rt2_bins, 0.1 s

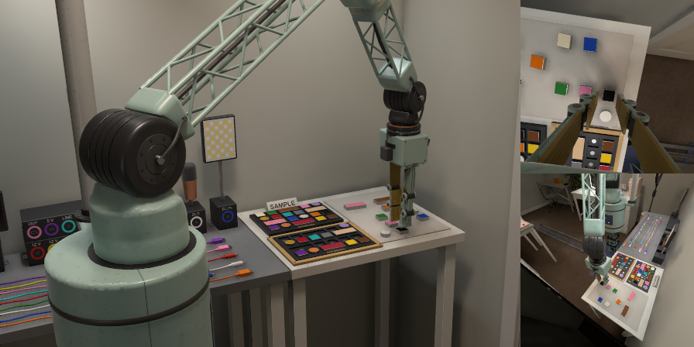R 816 359 55, -1 0 -100, -1 -100 0, 40. Base. Camera -182 -1168 795, 34 88 -32, 93 -37 -4

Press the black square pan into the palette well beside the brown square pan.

0 128 127 127 128 128 128 198 128 128 128
